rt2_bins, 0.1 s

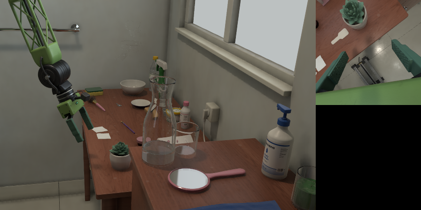R 843 -14 142, 45 -2 -89, -2 -100 1, 104. Base. Camera 1253 -1221 745, -11 93 -36, 99 14 6

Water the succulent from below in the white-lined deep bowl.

0 133 132 112 130 132 131 0 128 128 128
